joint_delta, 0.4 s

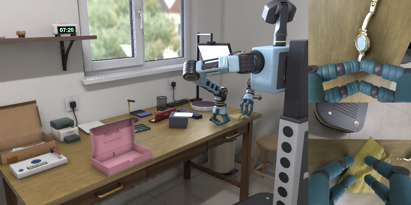R joints 36 51 -59 96 -87 73 105, 388 -155 25, -24 52 -82, -19 81 56, 16, tips 19 -16 131, 19 16 131, -19 16 131, -19 -16 131. L joints 82 40 -122 117 -115 59 -70, 340 131 -2, 1 -2 -100, -92 -40 0, 0, tips 19 7 108, 19 -6 107, -19 -5 108, -19 5 108. Torso joints 684. Base. Camera -896 1318 584, 84 -48 -25, -51 -86 -3

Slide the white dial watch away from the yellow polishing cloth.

R517523514540518527531499t500500500i500500500m500500500r500480503 L499500499500498501501508t500509500i500492501m500492501r500508501 B500500500
